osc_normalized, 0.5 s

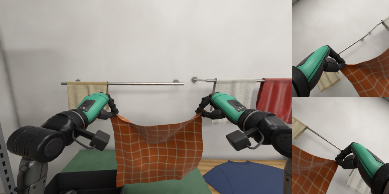R 500 -194 1347, 83 22 -51, 49 14 86, 0, tips 14 40 125, 25 48 125, 7 52 126, -11 43 56, -22 42 51. L 500 113 1346, 83 -22 -51, -49 14 -86, 0, tips 15 -39 125, 24 -46 124, 8 -49 127, -10 -43 56, -22 -42 51. Base. Head 0 9. Camera 108 0 1470, 98 0 -18, 0 -100 0

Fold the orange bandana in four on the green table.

[-0.143, -0.106, 0.013, -0.064, 0.249, 0.057, 1.00, 0.000, 0.000, 0.000, 0.000, 0.000, 0.000, 0.000, 0.000, 0.000, 0.000, 0.000, 0.000, 0.000, 0.000, 0.000, -0.144, -0.092, 0.008, 0.069, 0.246, -0.052, 1.00, 0.000, 0.000, 0.000, 0.000, 0.000, 0.000, 0.000, 0.000, 0.000, 0.000, 0.000, 0.000, 0.000, 0.000, 0.000, 0.000, 0.000, 0.000, 0.000, 0.000]
